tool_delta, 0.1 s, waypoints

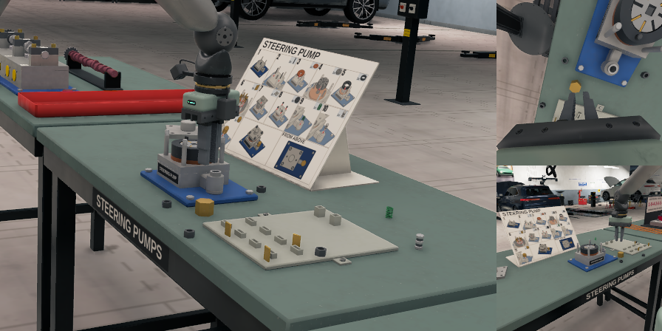R -46 362 1437, 0 100 0, 59 0 81, 14. Base. Camera 460, 2 25 97, 100 -7 0

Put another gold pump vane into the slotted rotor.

R463465510500500513500
